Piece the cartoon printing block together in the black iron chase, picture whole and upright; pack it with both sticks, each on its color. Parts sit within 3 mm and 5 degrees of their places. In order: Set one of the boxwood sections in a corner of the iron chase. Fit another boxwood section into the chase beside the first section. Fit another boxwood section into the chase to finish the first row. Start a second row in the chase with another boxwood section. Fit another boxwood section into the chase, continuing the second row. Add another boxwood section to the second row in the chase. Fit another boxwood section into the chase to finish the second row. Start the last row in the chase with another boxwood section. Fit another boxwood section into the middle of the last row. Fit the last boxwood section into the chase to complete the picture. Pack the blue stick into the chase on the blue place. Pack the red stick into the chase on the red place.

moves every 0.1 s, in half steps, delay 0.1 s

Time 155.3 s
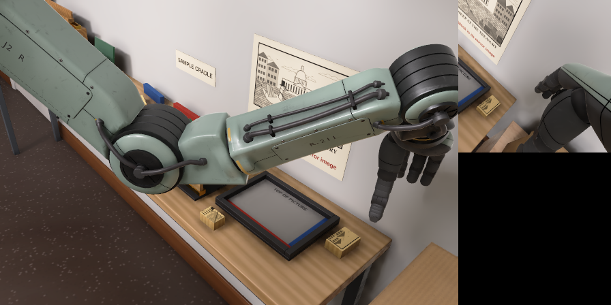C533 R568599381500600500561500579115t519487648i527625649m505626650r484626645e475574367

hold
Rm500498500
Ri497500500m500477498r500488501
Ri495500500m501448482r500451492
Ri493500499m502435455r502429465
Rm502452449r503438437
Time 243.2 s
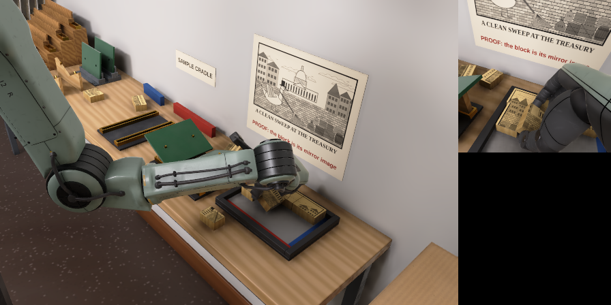C533 R527648441474590535575497566028t520523648i520587650m508552585r487549576e437610396

Rr500500497
Rm500500496r500500497
Rt501511498m500500496r500501497
hold
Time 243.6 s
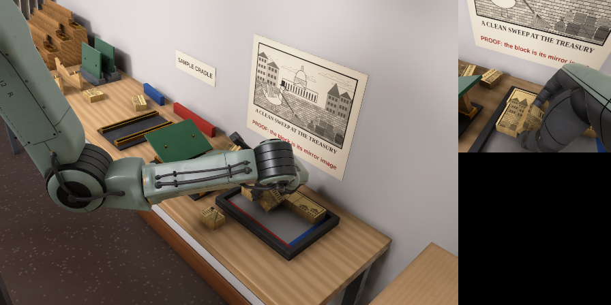C533 R527648441474590535575497566028t519523649i520587650m508553580r487549572e437610396

Rm500500497r500501497
Rt501510499m500501497r500501497
R500500500
hold
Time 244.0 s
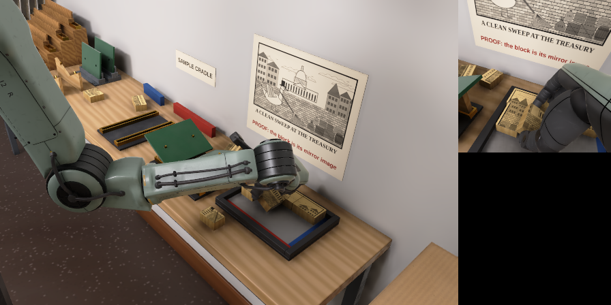C533 R527648441474590535575497566028t519523649i520587650m508553576r487550568e437610396

R501500498502500501500t501511498r500501499
R499498494503500502500
R497498488
R492498484
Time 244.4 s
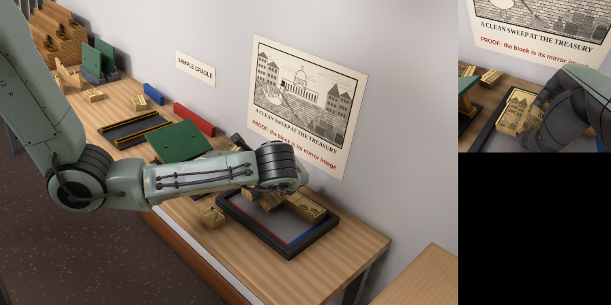C533 R527648440473589536575496566028t520523648i520587650m508553576r486551568e437610395

R488500482497500498500
R487500481493500493500
R487504488487500488500
R487508498478500482500
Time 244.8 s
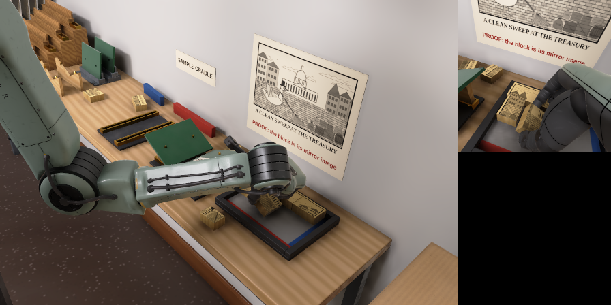C533 R524649436478592531575496566028t520523648i520587650m508553576r486551568e433612395

R487510508475500477500
R489510512475500477500
R489510512475500477500
R490510510476500478500
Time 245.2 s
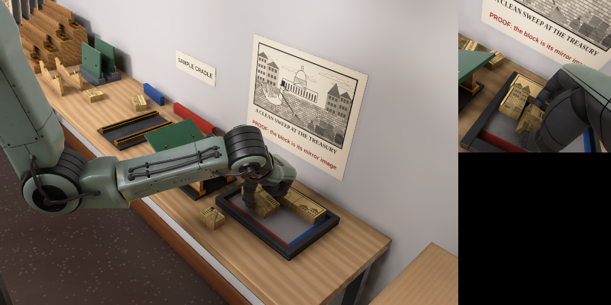C533 R523651437494599513575496566028t520523648i520587650m508553576r486551568e423614397

R491510509482500484500
R491506509488500489500
R493504507
R494502505
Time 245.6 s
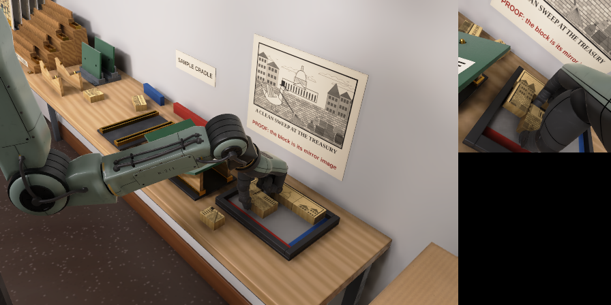C533 R521652439503600503574496567028t519523648i520587650m508553576r486551568e418615398

R496502505
R496502505
hold
hold
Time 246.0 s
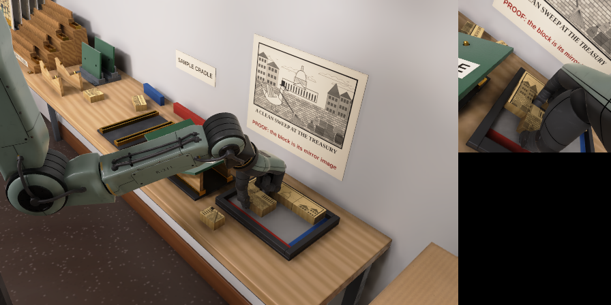C533 R521652439503600503574496567029t519522648i519587650m508553576r486551568e417615398

hold
Rt500505499i500495499
Rt500499500i500499500
Ri500501500
hold
R501500498t500499500i500501500
Ri500501500
Rt500497500i500503500
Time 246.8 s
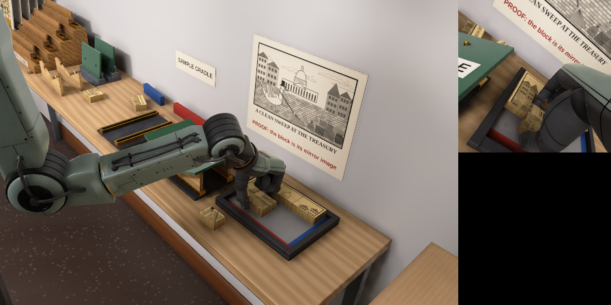C533 R521653439503600503574496567031t519521648i519589650m508553576r486551568e417615398

hold
Ri500503500m500499503r500499502
Rt501500500m500499507r500499506
R501498498501500498500m500500507r500497508
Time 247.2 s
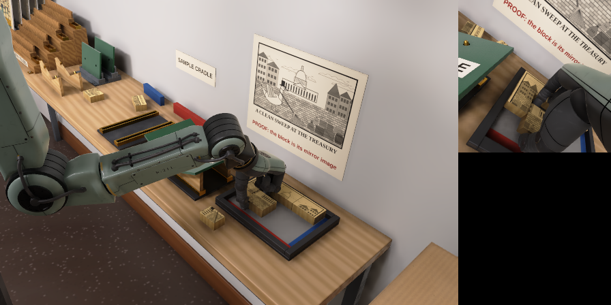C533 R521653439503600503574496567034t519519648i519592650m508552579r487550570e417615398

R504496495502500497500m500500507r500498508
R504494491506500492500m500500507r500499506
R505494486513500485500r500500504
R504494484516500482500
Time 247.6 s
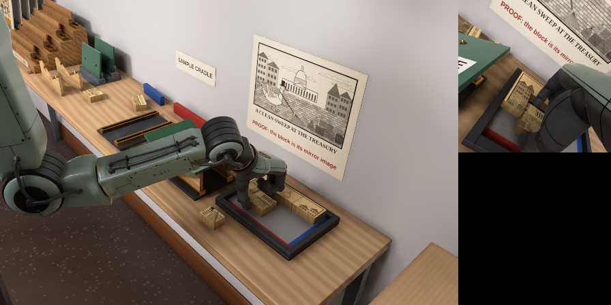C533 R522651438509599509574487566034t520519648i519593650m508552588r487548578e414615397

R505494486517500480500
R508494496513500485500m500500501
R514498508509500491500
R519500514505500496500
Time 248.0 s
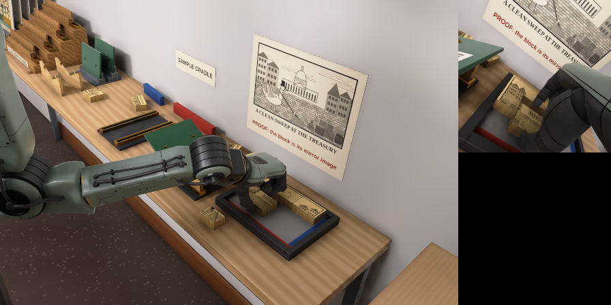C533 R525650437520596518571473565034t520519648i519593650m508552589r487548579e410616396

R519500518
R514500515
R509500509
R504498505
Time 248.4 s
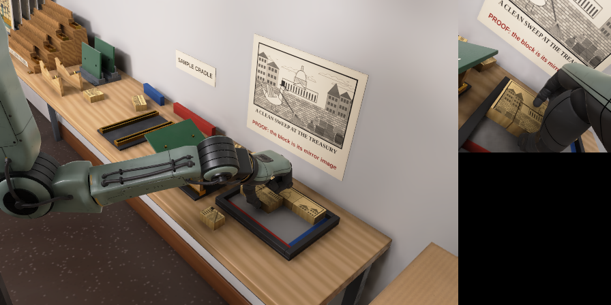C533 R528650440520596519571472564034t520519648i519593650m508552589r487548579e413615396

hold
R502500501t500501501
hold
R500500500
R498496499
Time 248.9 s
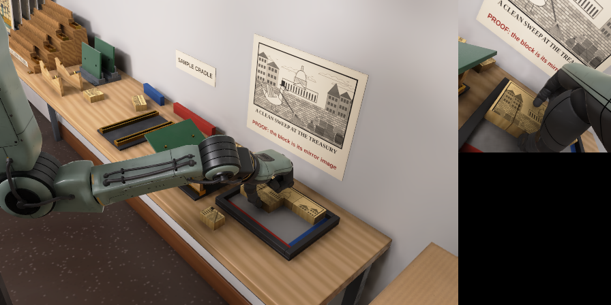C533 R528650440521596519571472564035t519518649i519593650m508552589r487548579e413615396

R495490496t500502500
R494482495t500501500i500496500
R492472494i500495500
R481466489500498507500i500495500
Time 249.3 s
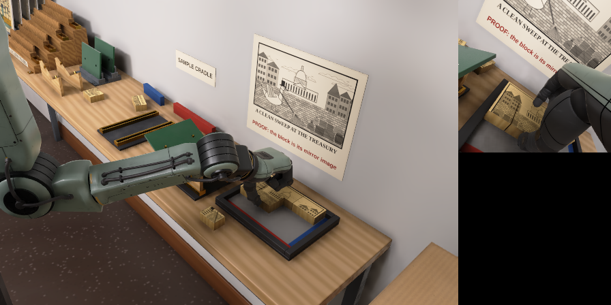C533 R527647440521596519571472564033t520520649i519591650m508552589r487548579e413616396

R464466479499496514500t500504499
R442474468499494522500t500509499i500494499m500500498r500500498
R421488456499494532500t500503500i500498500m500501500r500500501
R410498450499494536500m500500501r500500501
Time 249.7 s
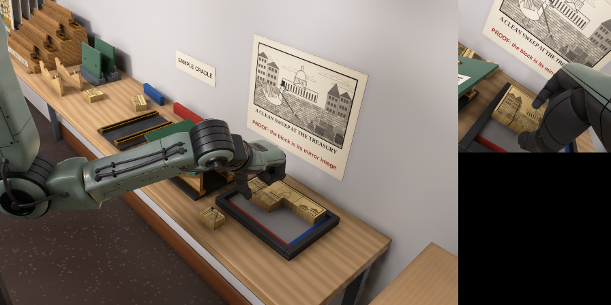C533 R516641434508598519572481566025t520525648i520586650m508552588r487548578e410616396

R412504451500494534500t500502500i500497500m500500501r500500501
R429510461499496529500t500501500i500501500m500500501
R453516473499498522500i500501500
R473514486498498513500
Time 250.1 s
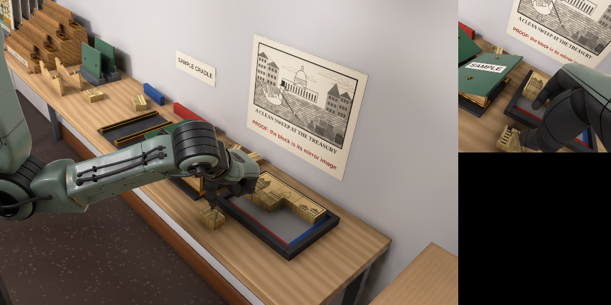C533 R499642425486597519573497569024t520526649i520586650m508552589r487548579e406616395

R490508493
R497502498
hold
hold
R500516500500502500500
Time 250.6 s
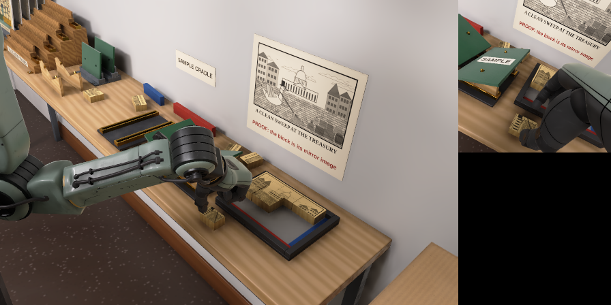C533 R496643423482597518572500569025t520526649i520587650m508552590r487548579e406616395

R500534500
R499540502502502501500
R500538500
R498532499
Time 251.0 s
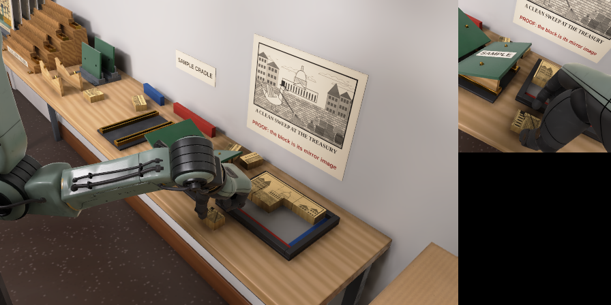C533 R496650423482596519573500568025t520526649i520587650m508552590r487548579e404616395

R498522499t500502500i500498500
R500512500t500505500i500495500
hold
R500502500t500505500i500495500
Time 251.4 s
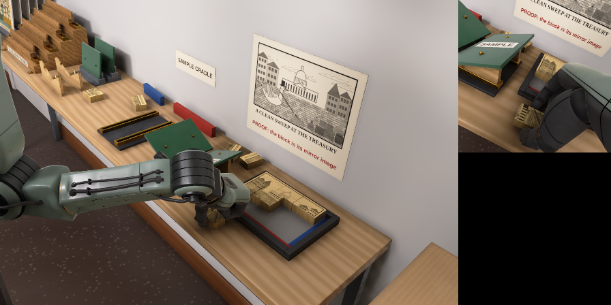C533 R496655423482596519573500568021t520528649i520584650m508552590r487548579e403616395

Rt499504500i500495500
Rt500504500i501495500
Rt500502499i500497499
Rt501506498i501494498m500500498r500500498
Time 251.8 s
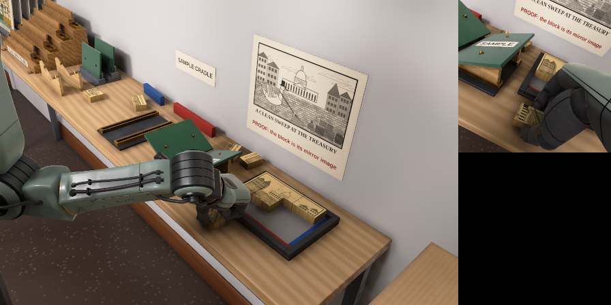C533 R496655423482597519573500568016t520531649i520581650m508552590r487548579e403616395

Rt501509497i501490497m500499496r500500496
Rt501510498
Rm500500496r500500496
R500496500m500500496r500500497
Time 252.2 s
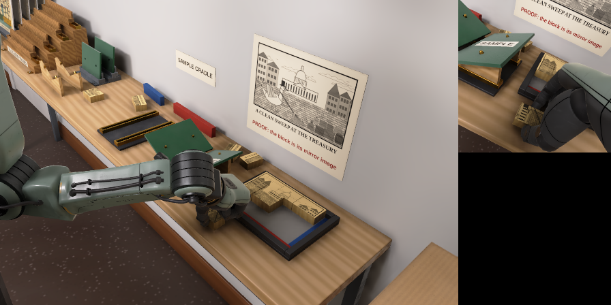C533 R496655423482597519573500568015t520532648i520580650m508552586r487549575e403616395

R502482501500502500500m500500496r500500497
R507466500500508500500m500500496r500501497
R520458500500524500500
R536460501500540500500m500500496r500501497
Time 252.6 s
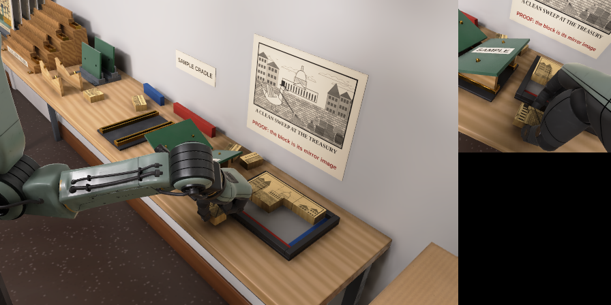C533 R498649423484597521579500561015t520532648i520580650m508552581r487549571e403616395

R548470502500552500500
R558480502500562500500m500500497r500501497
R559488503498566499500
R556490504498564499500m500501498r500501498
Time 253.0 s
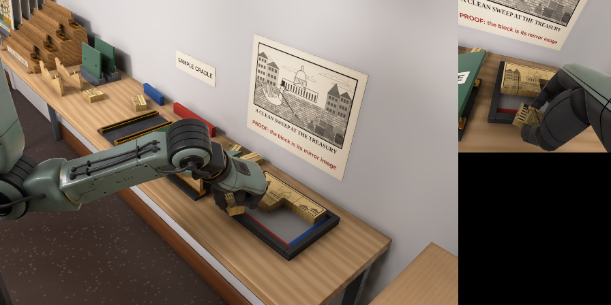C533 R511644424494597525598501521015t520532648i520580650m508552577r487550568e404616395

R554490504500562497500
R554492504500562497500
R554492504498562499500
R556492504498562499500
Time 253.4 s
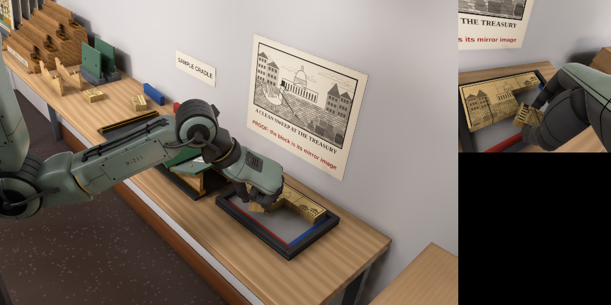C533 R523642425506597525597500474015t520532648i520580650m508553576r487551567e410616397

R558494505500564500500
R560494506500566500500
R551498505498556499500
R536504504498542499500
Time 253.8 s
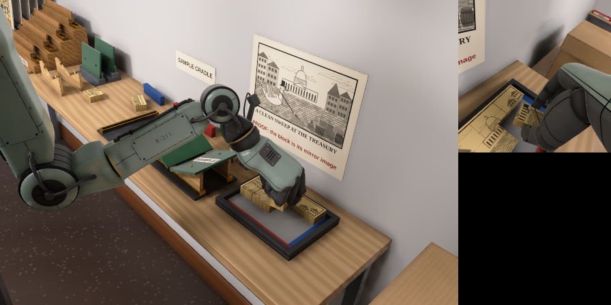C533 R536641426517596520575500434015t520532648i520580650m508553576r487551567e424614403

R519504501498524499500
hold
R500500500
hold
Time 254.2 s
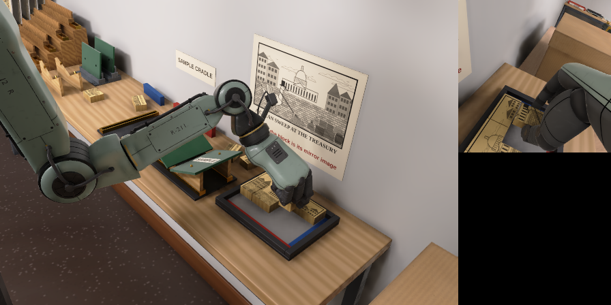C533 R538641426520596517567499426015t520532648i520580650m508553576r487551567e427613405

hold
hold
R500514500
R500530500500502500500
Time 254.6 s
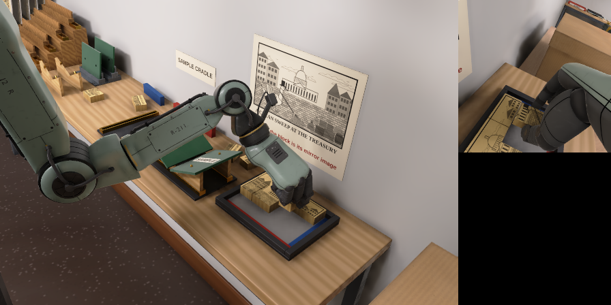C533 R539642426520596517567499426015t520532648i520580650m508553576r487551567e427613405

R500538500
R502538501
R502530501
R502520501
